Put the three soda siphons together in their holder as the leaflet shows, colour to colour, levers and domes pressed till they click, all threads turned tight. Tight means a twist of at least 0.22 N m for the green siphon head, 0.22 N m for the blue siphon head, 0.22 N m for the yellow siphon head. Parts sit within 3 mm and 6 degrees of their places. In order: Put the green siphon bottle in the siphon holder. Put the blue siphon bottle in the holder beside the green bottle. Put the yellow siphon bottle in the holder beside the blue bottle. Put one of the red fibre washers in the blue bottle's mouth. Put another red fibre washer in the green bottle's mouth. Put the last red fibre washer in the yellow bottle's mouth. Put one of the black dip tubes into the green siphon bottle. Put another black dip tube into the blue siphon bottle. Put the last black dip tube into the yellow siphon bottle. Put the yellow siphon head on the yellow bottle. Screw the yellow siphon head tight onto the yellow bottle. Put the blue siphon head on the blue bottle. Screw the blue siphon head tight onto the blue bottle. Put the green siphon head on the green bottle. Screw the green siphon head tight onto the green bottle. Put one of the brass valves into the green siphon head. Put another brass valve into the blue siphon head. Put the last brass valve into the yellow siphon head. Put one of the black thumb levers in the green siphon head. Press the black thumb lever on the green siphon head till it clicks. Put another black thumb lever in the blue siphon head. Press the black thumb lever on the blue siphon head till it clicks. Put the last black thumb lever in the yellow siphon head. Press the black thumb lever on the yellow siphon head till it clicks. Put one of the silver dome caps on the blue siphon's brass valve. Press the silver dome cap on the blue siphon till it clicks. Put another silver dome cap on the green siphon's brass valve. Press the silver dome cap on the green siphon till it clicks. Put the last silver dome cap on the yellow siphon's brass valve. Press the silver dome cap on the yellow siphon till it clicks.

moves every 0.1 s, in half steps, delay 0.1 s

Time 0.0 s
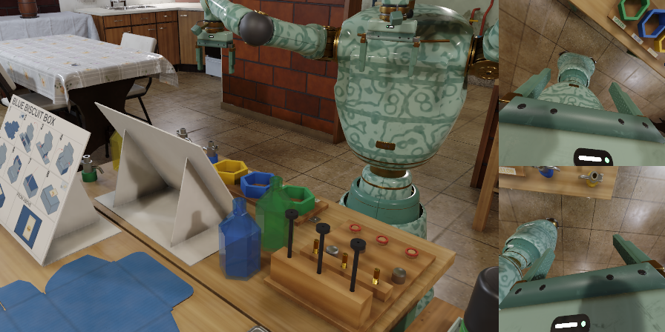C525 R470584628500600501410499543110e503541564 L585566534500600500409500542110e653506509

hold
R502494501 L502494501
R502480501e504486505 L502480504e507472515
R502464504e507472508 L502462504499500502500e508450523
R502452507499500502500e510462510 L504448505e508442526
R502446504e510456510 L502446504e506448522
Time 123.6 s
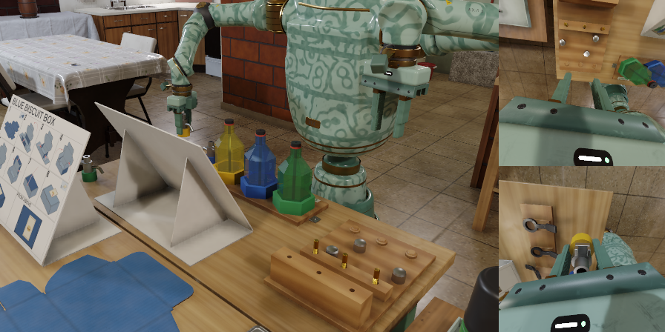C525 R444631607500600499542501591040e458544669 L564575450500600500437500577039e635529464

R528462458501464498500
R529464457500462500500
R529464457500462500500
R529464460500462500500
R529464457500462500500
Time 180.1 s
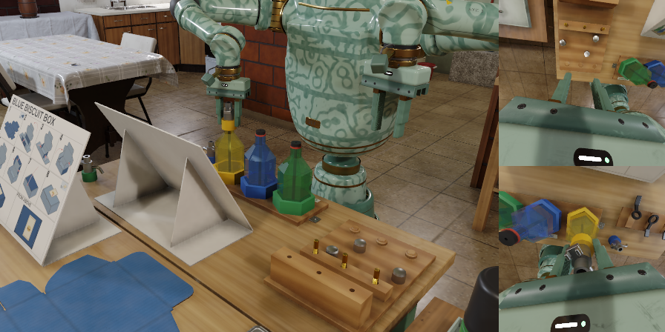C525 R484605546500600501408500539040e449532606 L564575450500600500437500577039e635529464

R500500500500520500500
R500500500500520500500
R500500500500520500500
R500500500500496500500
hold
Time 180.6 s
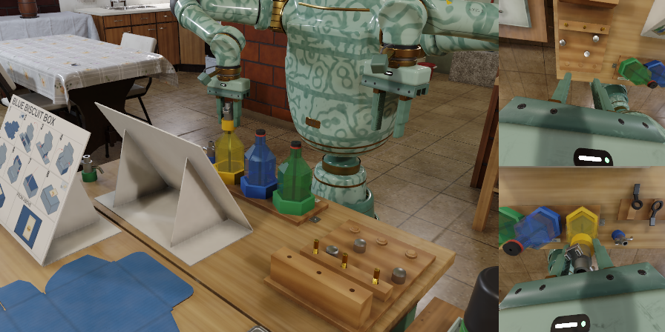C525 R484605546500600501415500552040e449530606 L564575450500600500437500577039e635529464

hold
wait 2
R502500501500496500500
R502500501500492500500
R502500501500488500500
R500500500500486500500
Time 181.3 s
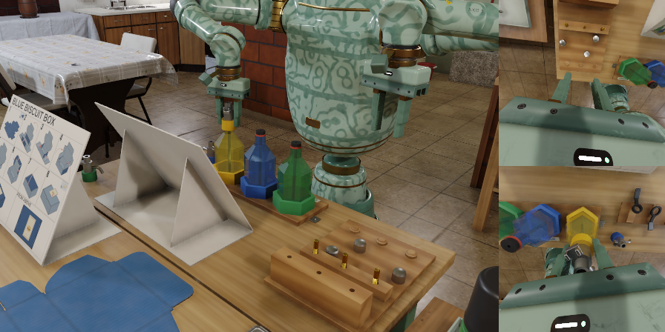C525 R484605546500600501411500546040e449531606 L564575450500600500437500577039e635529464

R500500500500486500500
R500498500500486500500
R500498500500484500500
R500498500500482500500
R500498500500480500500
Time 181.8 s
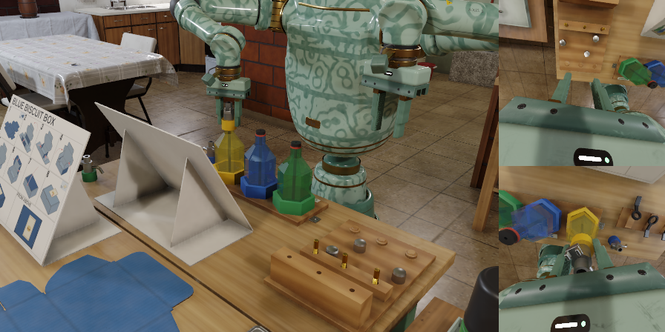C525 R484605546500600501406500535040e449531606 L564575450500600500437500577039e635529464

R500498500500474500500
R500498500500454500500
R500498500500434500500
R500498500500424500500
R500498500500428500500
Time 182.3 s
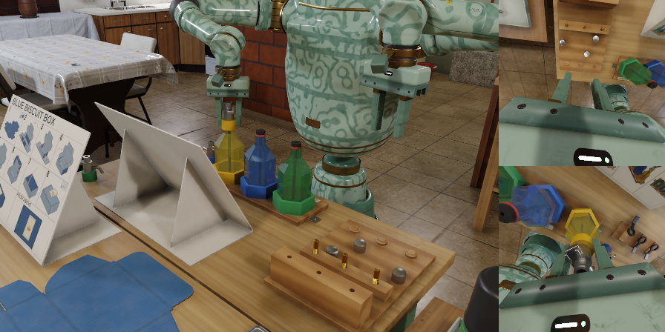C525 R484605546500600501400500498040e449534606 L564575450500600500437500577039e635529464

R500498500498454499500
hold
hold
R503498500500500500500
hold
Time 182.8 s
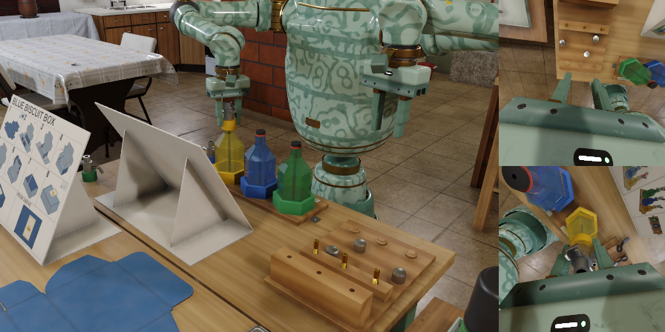C525 R483605546500600501407501464040e448537607 L564575450500600500437500577039e635529464

hold
R502498501498500499525
hold
R500500500
hold
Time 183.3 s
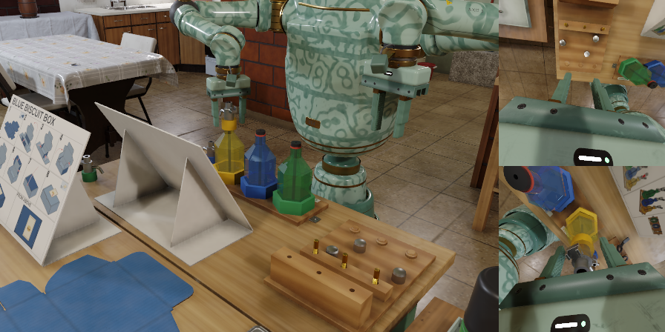C525 R484604546500600501407501464065e448537607 L564575450500600500437500577039e635529464

hold
hold
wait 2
R503498502
R505498504500500500460
R503500502500500500460
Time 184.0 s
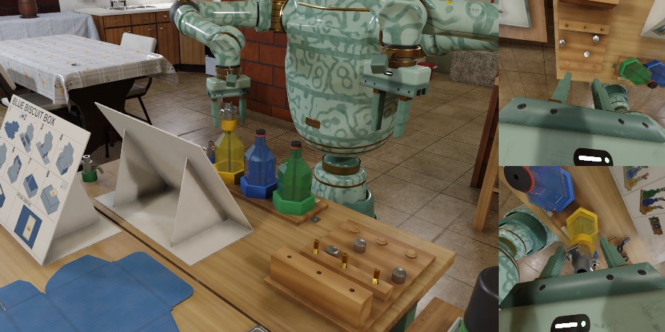C525 R484604546501600501407501464063e448537607 L564575450500600500437500577039e635529464

R502500501500500500460
R503500502500500500490
R502500501500500500490
R500500500500500500490
R498500499
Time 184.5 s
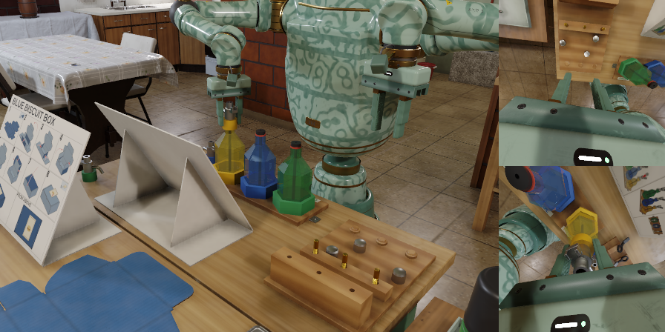C525 R484604546500600501407501464040e448537607 L564575450500600500437500577039e635529464

hold
hold
R500500500
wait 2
R500500500499456502500
R500500500499412502500
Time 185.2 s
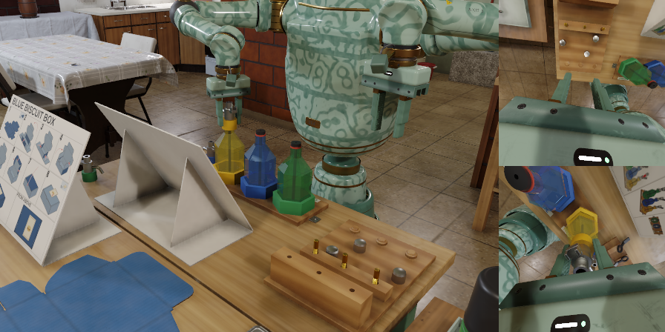C525 R484604546501600501408501461040e448537607 L564575450500600500437500577039e635529464

R500500500499396502500
R500500500499396502500
R500500500497396500500e501536506
R500500500497394500500
R500500500497396500500
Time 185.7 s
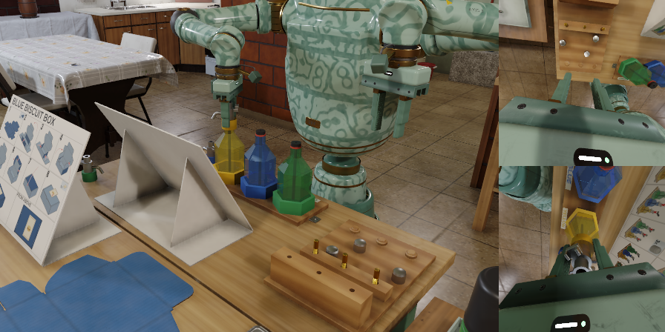C525 R484604546500600502480502402040e448544607 L564575450500600500437500577039e635529464

R500500500497404500500
R500500500497440500500
R500500500496476499500
hold
R502500501498500499500
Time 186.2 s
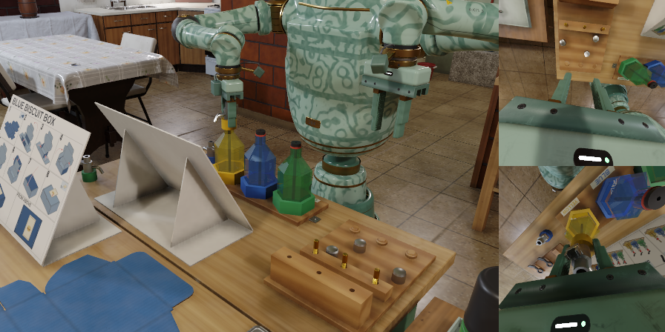C525 R483604546500600502536501407040e449549608 L564575450500600500437500577039e635529464

hold
hold
R502500501498500499525
hold
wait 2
R500498500
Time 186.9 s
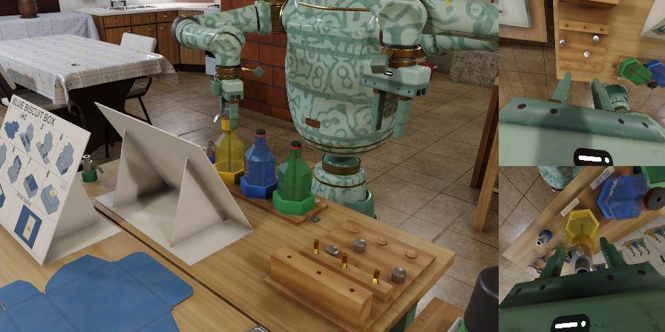C525 R484604546500600501536501407065e449549608 L564575450500600500437500577039e635529464

hold
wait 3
R500500503500500500460
R500500503500500500460
R499500502500500500460
R499500502500500500460
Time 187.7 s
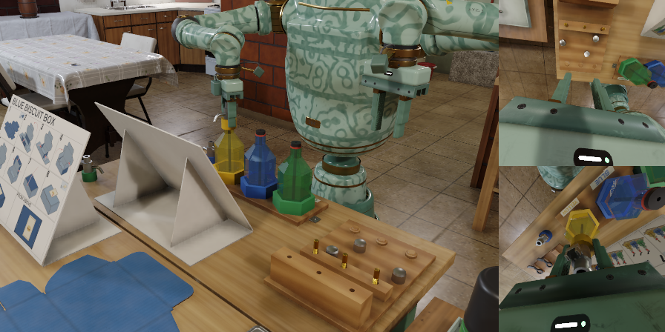C525 R484604546500600501536501407040e449549609 L564575450500600500437500577039e635529464

hold
R501498498
R502500497
hold
hold
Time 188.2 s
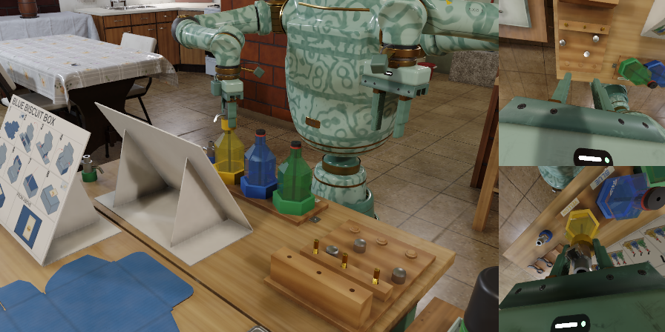C525 R484604546500600502536502407040e449549608 L564575450500600500437500577039e635529464

hold
R500498500498500499525
hold
hold
hold
hold
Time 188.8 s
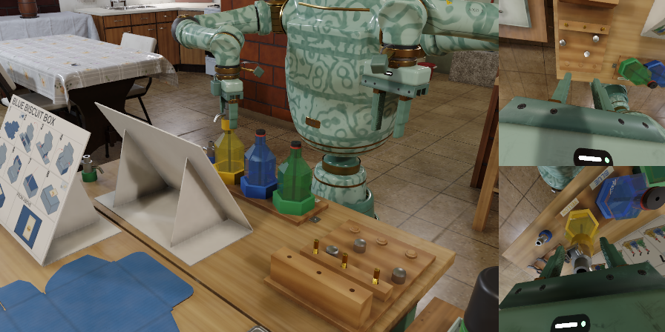C525 R484604546501600501536501407065e449549608 L564575450500600500437500577039e635529464

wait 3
R500500503
R501500506500500500460
R501500506500500500460
R500498503500500500460
R499500502500500500490
R500500500500500500490
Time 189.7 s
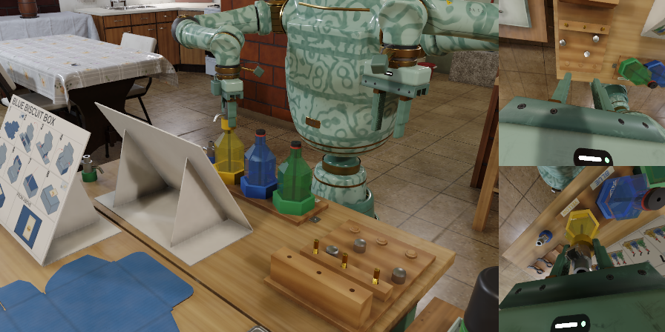C525 R484604546501600501536500407040e449549609 L564575450500600500437500577039e635529464

R501500498500500500490
R502500497
hold
hold
hold
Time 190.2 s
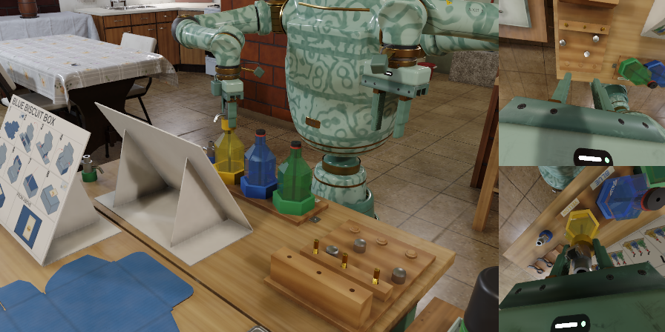C525 R484604546500600502536501407040e449549608 L564575450500600500437500577039e635529464

R501498498497502500525
hold
hold
hold
hold
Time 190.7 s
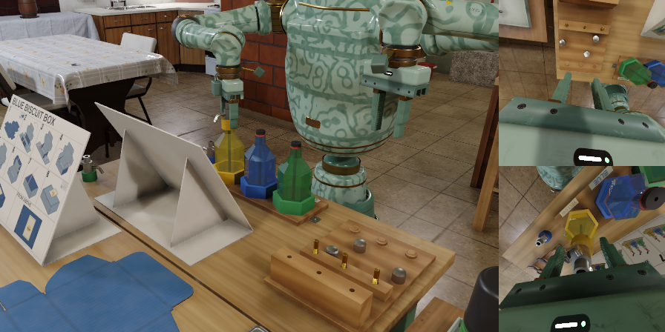C525 R484604546500600500535500406065e449549608 L564575450500600500437500577039e635529464

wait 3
R498500506
R497500508500500500460
R498500506500498500460
R500498503500498500460
R500500503502500501490
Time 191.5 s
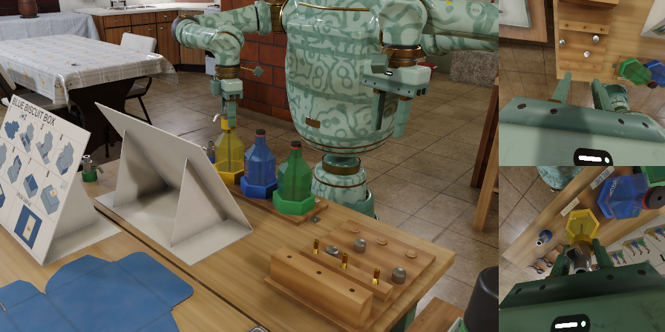C525 R483604546500600500536500407040e449549609 L564575450500600500437500577039e635529464

R502500501500500500490
R501500498500500500490
R502500497
R502500497
hold
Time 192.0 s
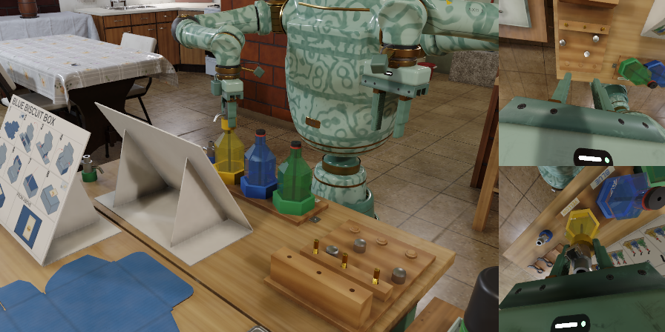C525 R484604546500600501536501407040e449549608 L564575450500600500437500577039e635529464

hold
R500498500498500499525
hold
hold
hold
hold
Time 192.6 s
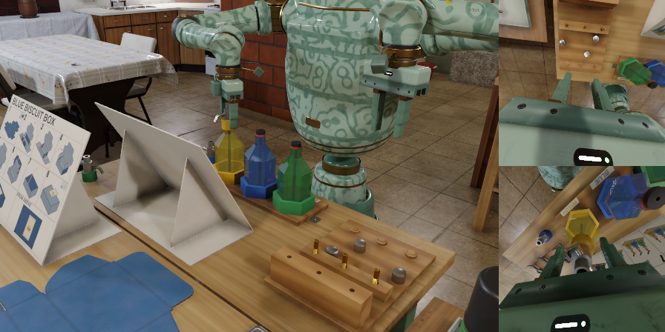C525 R484604546500600501536501407065e449549608 L564575450500600500437500577039e635529464

hold
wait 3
R503500500500500500460
R503500500500500500460
R500500500500500500460
R500500500500500500490
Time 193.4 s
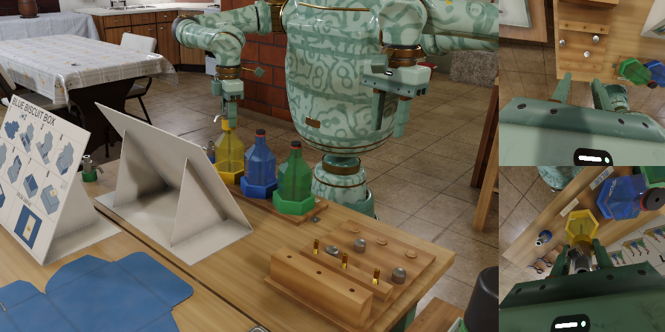C525 R484604546500600501536501407040e449549608 L564575450500600500437500577039e635529464

R500498500500500500490
R500498500500500500490
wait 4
R500500500500546500500
R502500501500590500500e498482499
R502500501500606500500
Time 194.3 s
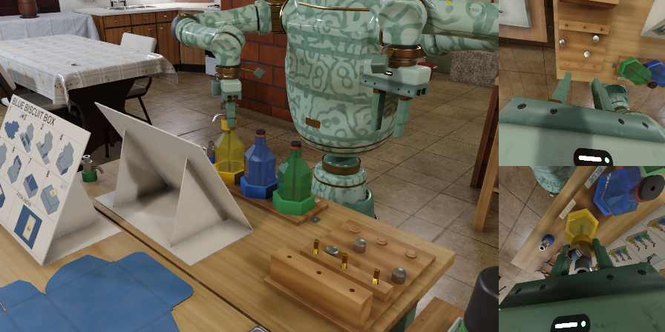C525 R484604546500600501513501401040e449548608 L564575450500600500437500577039e635529464

R500500500501606498500
R502500501501608498500
R500500503501610498500
R500500503503608500500
R500500503503606500500
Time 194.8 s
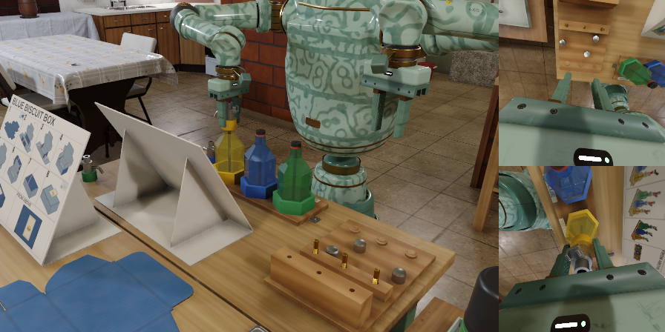C525 R484604545500600500424500435040e448540607 L564575450500600500437500577039e635529464

R500500503501608498500
R500500503501600498500e503480492
R502500501501572498500
R502500501501540498500
R502500501501522498500
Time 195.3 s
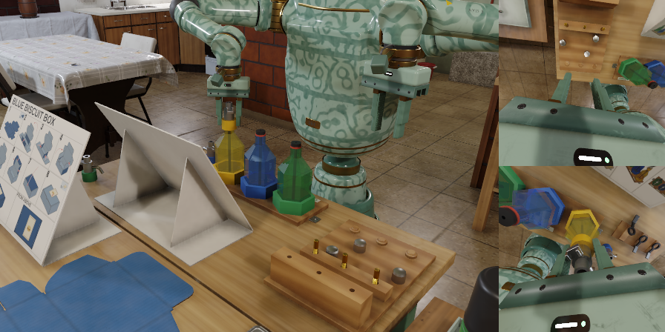C525 R484605545500600500401500512040e449534606 L564575450500600500437500577039e635529464

R502500501501520498500
R502500501501520498500
R500500500500498500500
hold
hold
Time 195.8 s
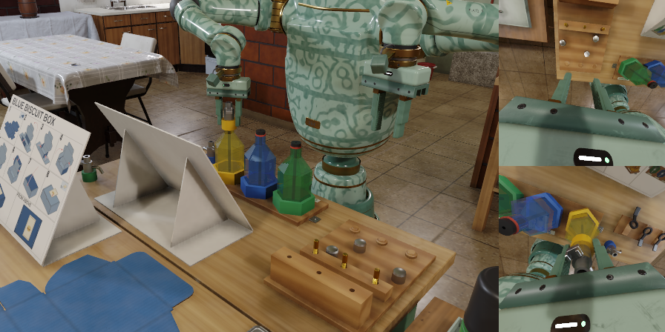C525 R484605546500600500402500520040e449532606 L564575450500600500437500577039e635529464

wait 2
R500500500500502500500
R500500500500506500500
R500500500500508500500
R500500500500508500500
R500500500500508500500
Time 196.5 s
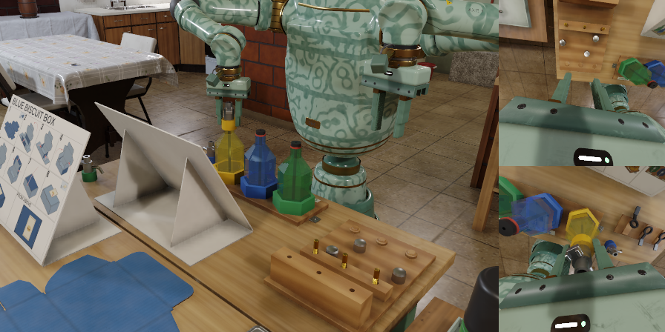C525 R484605546500600500403500522040e449532606 L564575450500600500437500577039e635529464

R500500500500508500500
R502500501500508500500
R500500500500500500500
R500500500500498500500
hold
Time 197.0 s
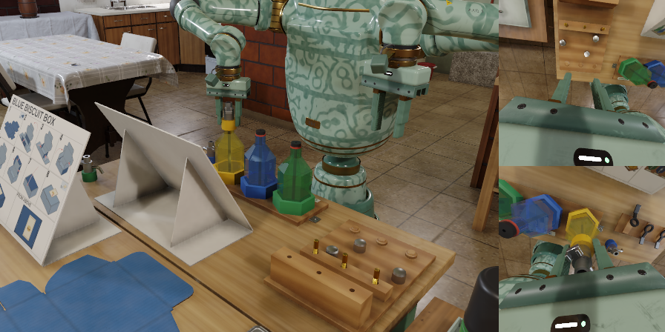C525 R483605546500600501403500525040e449532606 L564575450500600500437500577039e635529464

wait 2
R500500500500496500500
R502500501500492500500
R502500501500488500500
R502500501500488500500
R500500500500488500500
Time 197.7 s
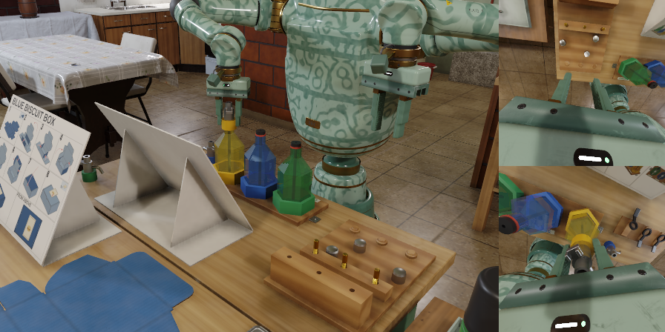C525 R483605546500600500402500519040e449532606 L564575450500600500437500577039e635529464

R500498500500486500500
R500498500500482500500
R500498500500480500500
R500498500500480500500
R500498500500472500500
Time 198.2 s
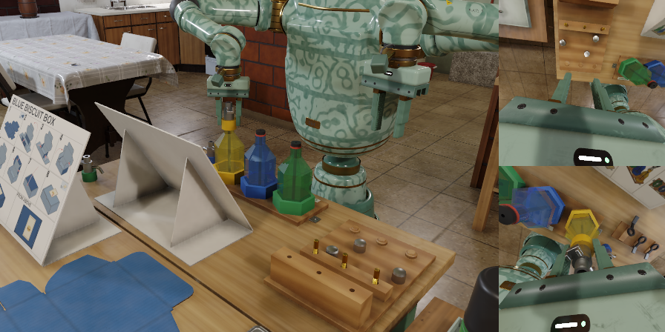C525 R484605546500600500400500507040e449533606 L564575450500600500437500577039e635529464

R500498500500444500500
R500498500500414500500
R500498500500400500500
R500498500500398500500
R500498500499398502500
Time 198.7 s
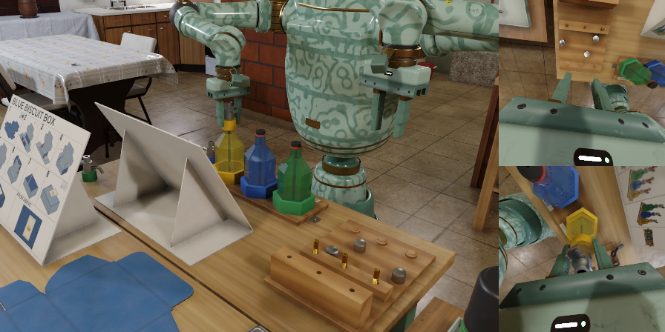C525 R484604545500600501419501441040e448538607 L564575450500600500437500577039e635529464

R500498500499398502500
R500498500499398502500
R500498500499398502500e501534506
R498498499499398502500
R498498499499398502500
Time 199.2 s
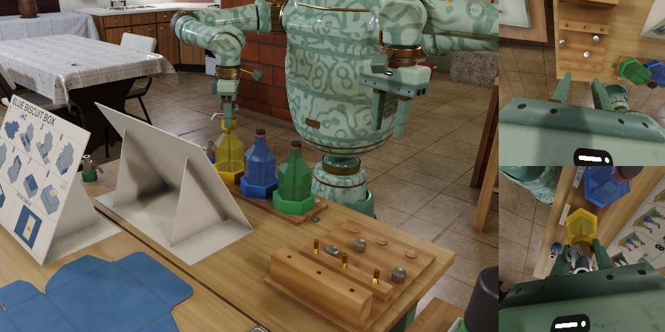C525 R484604546500600501502501400040e448545608 L564575450500600500437500577039e635529464

R500498500499398502500
R500498500497398500500
R500498500497398500500
R500498500497398500500
R500498500499398502500e506534502
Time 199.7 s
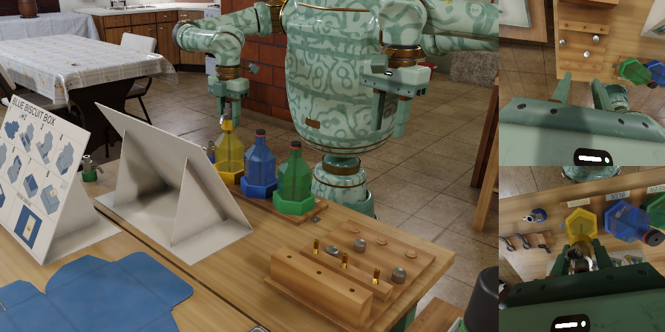C525 R484604546500600501577501436040e449553608 L564575450500600500437500577039e635529464

R498498499499398502500
R498498499499396502500
R500498500497398500500
R500498500497398500500
R500498500499396502500e511534498
